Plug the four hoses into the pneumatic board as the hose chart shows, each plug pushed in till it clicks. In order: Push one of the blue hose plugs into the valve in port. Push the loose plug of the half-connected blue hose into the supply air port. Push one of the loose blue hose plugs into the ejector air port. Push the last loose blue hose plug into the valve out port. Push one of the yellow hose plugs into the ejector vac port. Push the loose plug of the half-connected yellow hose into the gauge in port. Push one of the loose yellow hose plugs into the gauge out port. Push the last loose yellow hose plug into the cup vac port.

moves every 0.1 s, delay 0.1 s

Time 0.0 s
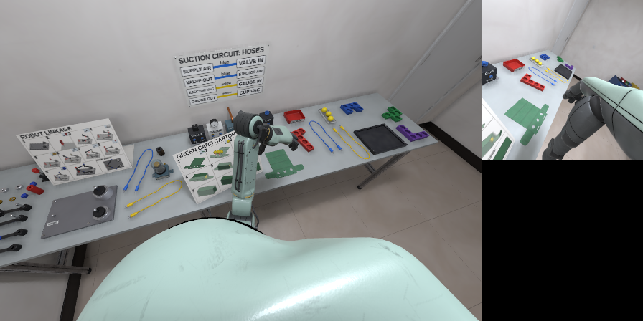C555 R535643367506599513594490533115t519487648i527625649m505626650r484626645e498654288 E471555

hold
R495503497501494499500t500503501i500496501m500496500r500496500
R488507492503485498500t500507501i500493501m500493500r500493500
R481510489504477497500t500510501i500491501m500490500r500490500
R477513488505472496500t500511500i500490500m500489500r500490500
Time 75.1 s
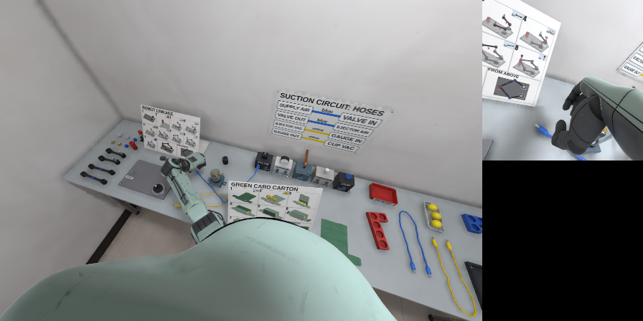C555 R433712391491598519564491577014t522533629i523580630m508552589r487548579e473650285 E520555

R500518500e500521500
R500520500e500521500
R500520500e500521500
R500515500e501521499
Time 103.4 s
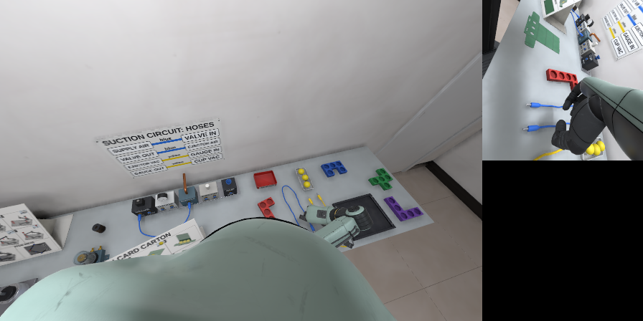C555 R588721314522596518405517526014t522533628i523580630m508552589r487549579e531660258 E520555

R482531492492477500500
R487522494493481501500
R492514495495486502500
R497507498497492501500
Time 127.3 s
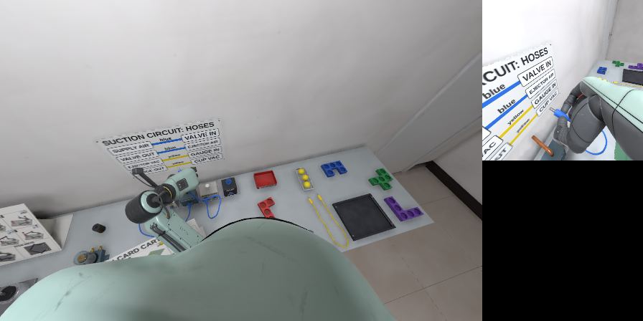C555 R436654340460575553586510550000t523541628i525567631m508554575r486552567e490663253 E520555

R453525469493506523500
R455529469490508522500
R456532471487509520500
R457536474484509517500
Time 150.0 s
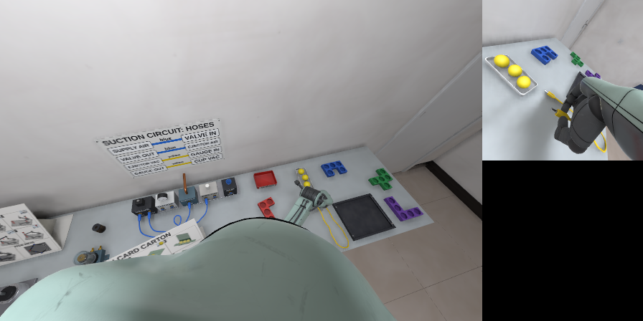C555 R599724338499600499594501534000t521542627i525568630m508554576r486552568e517662259 E520555

R483453472499500502500
R481451471
R479451472
R477452472
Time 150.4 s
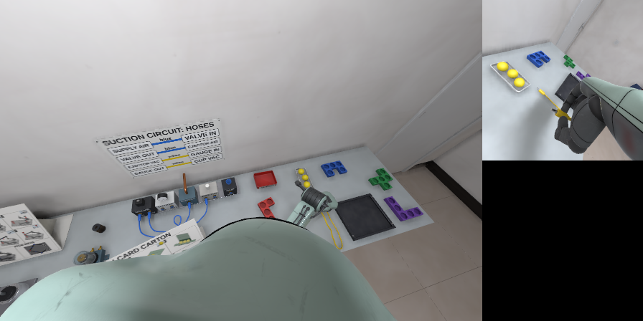C555 R590703326499600500594502534000t521542627i525568630m508554576r486552568e509664250 E520555

R475452472499501501500
R473453472497501501500
R470456473495502501500
R464463477492503499500
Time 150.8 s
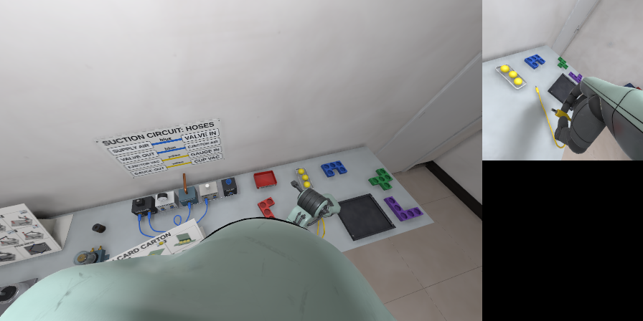C555 R579682313499600498595502533000t521542627i525568630m508554576r486552568e503664243 E520555

R459471483490504498500
R459484495493504498500
R461498509498503497500t505521489
R463505517501502497500
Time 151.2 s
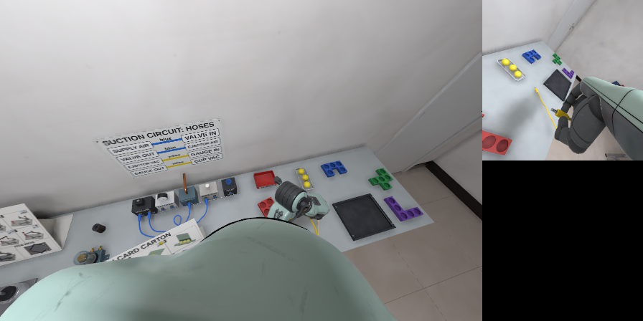C555 R562672308503599489596500527000t521542627i525568630m508554576r486552568e502664240 E520555

R462505521504501498500
R460505524507501499500
R457505527509501500500
R453507529510500501500
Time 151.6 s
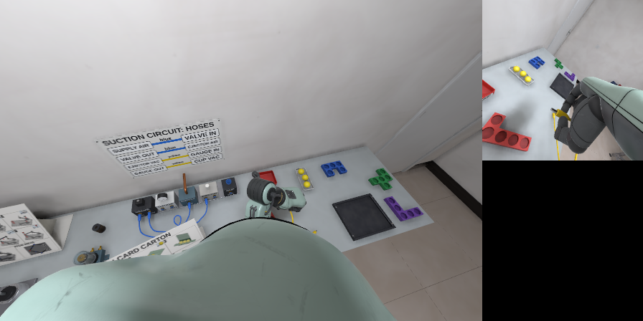C555 R545674318507600497597494525000t521542627i525568630m508554576r486552568e502664236 E520555

R451510529510499503500
R450516527509499505500
R451522524508499507500
R452529520505500509500
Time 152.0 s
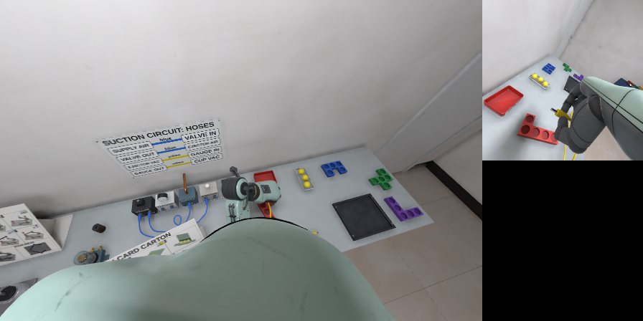C555 R523679330504599511597494524000t521542627i525568630m508554576r486552568e504664237 E520555

R453534515502500511500
R453537512499500511500
R454538510497501511500t505521490i504479486
R454540507496501511500
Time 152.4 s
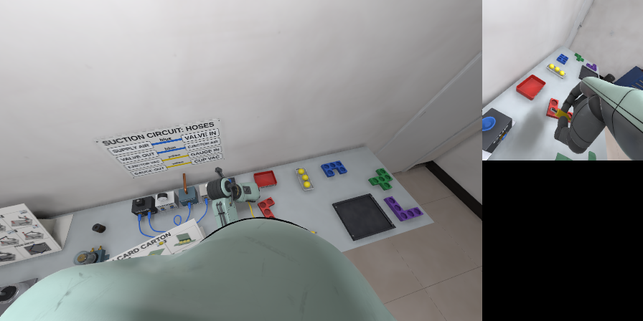C555 R502694336490599512597507524000t521542627i525568630m508554576r486552568e505664240 E520555

R455541504494501511500
R456542502493501512500
R458543501493500513500
R460544499493500514500
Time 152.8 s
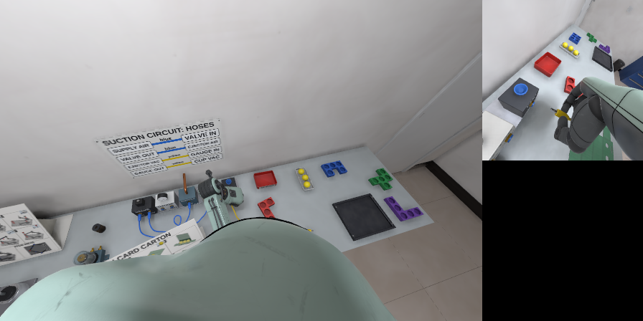C555 R482712338475597504595524521000t522542627i525568630m508554576r486552568e502664246 E520555

R464543498493500514500
R470537498495500512500
R477530500497500509500
R486523505498500506500
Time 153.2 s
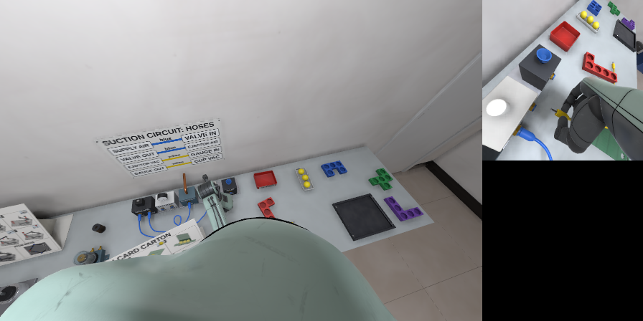C555 R467730336458591495589542517000t522542627i525568630m508554576r486552568e500664251 E520555

R493515508
R497507506
hold
hold
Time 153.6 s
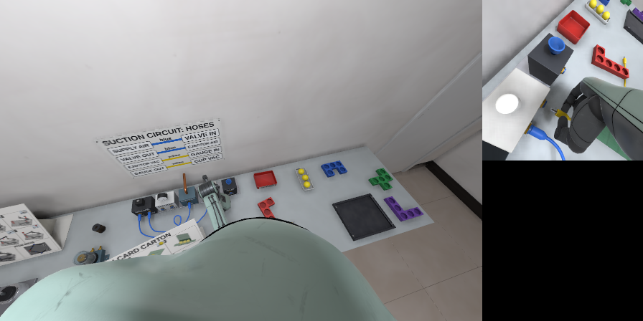C555 R464735339455589494587546517000t522542627i525568630m508554576r486552568e499664254 E520555

R501500499
hold
hold
Rt506521490
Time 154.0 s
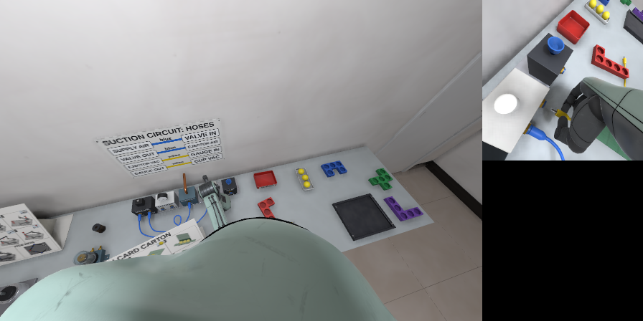C555 R464735339455589494587546517000t522542627i525568630m508554576r486552568e499664254 E520555

hold
hold
hold
hold
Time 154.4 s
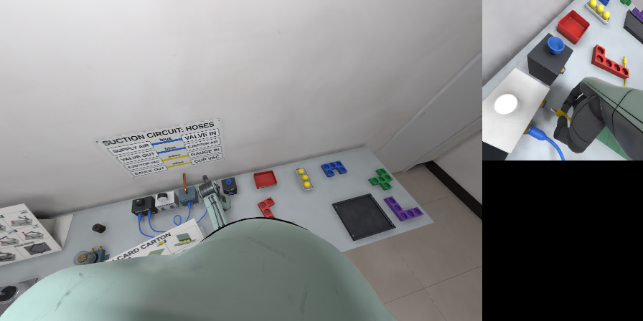C555 R464735339455589494587546517000t523542628i525568630m508554576r486552568e499664254 E520555

hold
hold
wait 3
R499499502498500500500
R498499504497501499500
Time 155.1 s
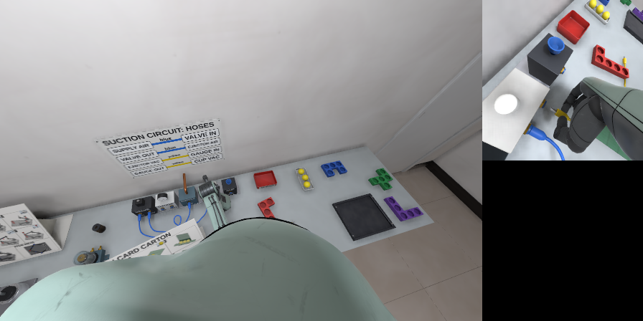C555 R464735339455589494587546517000t523542628i525568630m508554576r486552568e499664254 E520555

R498499505496501499500
R499499505496501499500
R500499503497500499500
hold
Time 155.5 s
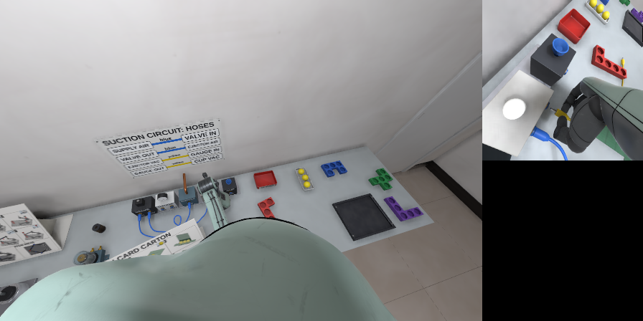C555 R463735340456589490588545513000t523542628i525568630m508554576r486552568e497663259 E520555

hold
hold
hold
hold
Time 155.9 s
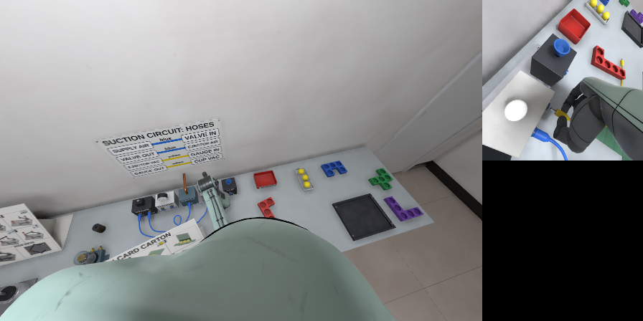C555 R463735340456589489588545513000t523542628i525568630m508554576r486552568e496663260 E520555

hold
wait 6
R499500501501500500500
R499500503
R499500503t504520490i504479485
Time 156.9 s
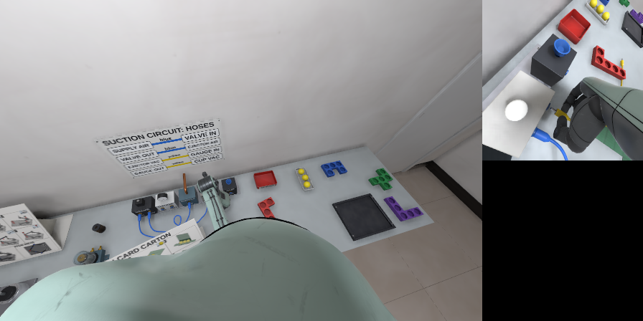C555 R463735341456589489588545514000t523542628i525568630m508554576r486552568e496663260 E520555

R499500503
R499500504
R499499505
R499499505
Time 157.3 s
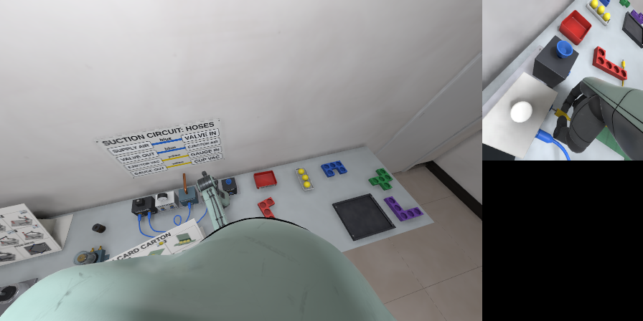C555 R463735342456589489588545514000t523542628i525568630m508554576r486552568e496663261 E520555

R499500505
hold
hold
hold
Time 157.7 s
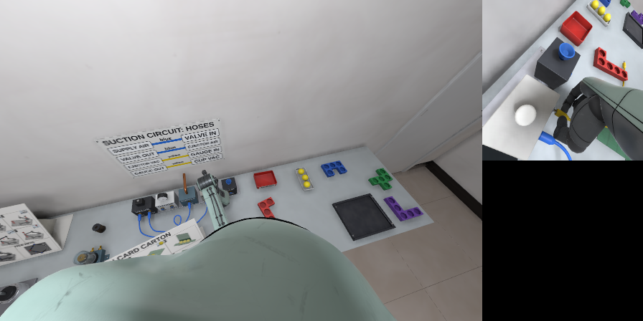C555 R462735344456589489588545514000t523542628i525568630m508554576r486552568e495662263 E520555

R498499505
R498499507
R498499508
R497500509501500501500
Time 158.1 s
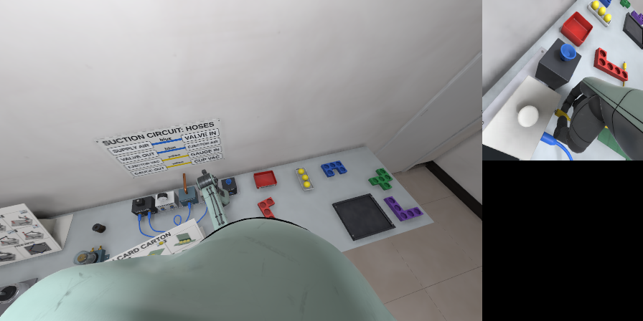C554 R462735345456589489588545514000t523542628i525568630m508554576r486552568e495662264 E520555

R496500510
R496499511i505478484
R497499509
R497499510
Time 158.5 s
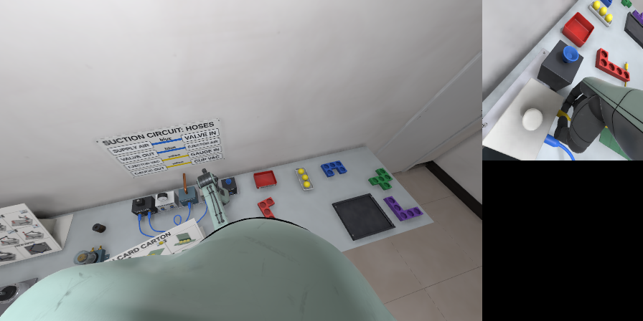C554 R462735346456589490588545514000t522542628i525568630m508554576r486552568e494662265 E520555

R496499510
R496499510t504521488i505479486
hold
hold
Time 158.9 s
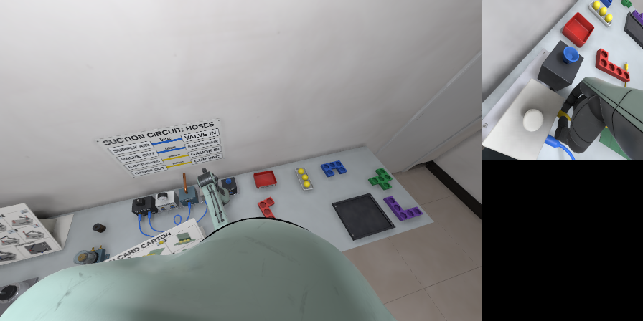C554 R462735347456589490588545513000t521542627i525568630m508554576r486552568e494662266 E520555

R497499506
R498499502
R499499499
R500499497
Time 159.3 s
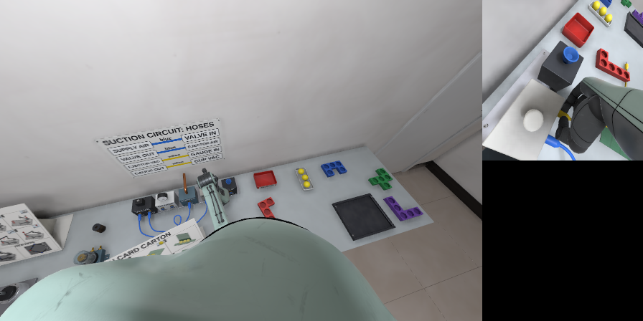C554 R462735347456589491588545514000t520542627i524568630m508554576r486552568e494662265 E520555

hold
hold
hold
R499500499t503516492i504483490
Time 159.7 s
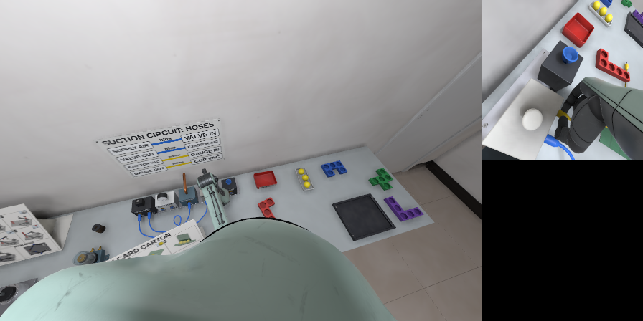C555 R462735346455589490588546514000t521542627i524568630m508554576r486552568e495662263 E520555

Rt501506497i501494497
Rt500499500i500499500
Ri500501500
Rt500499500
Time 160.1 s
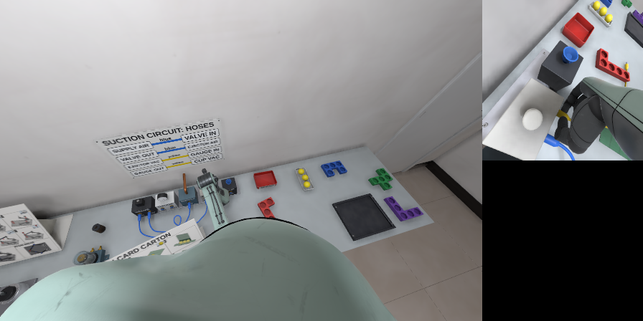C555 R462734346455589490588546514002t521541628i524569631m508554576r486552568e495662264 E520555

Ri500500499
Rt500497499i500502499
Rt500493501i499507499m500499504r500498503
R500500500t501493501i499508500m500499508r500497507
Rt501497501m500498509r500497508
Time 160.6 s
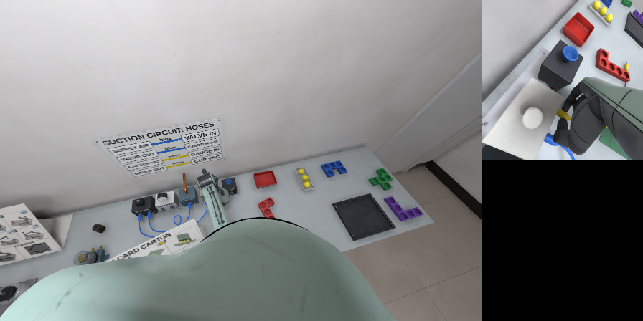C555 R462735345455589490588546514009t521536628i524575630m508553578r487551569e495662264 E520555

Rt501501500i500501500m500500507r500499507
Rt500502500i500499500m500500505r500500505
Rm500501504
Rr500500502
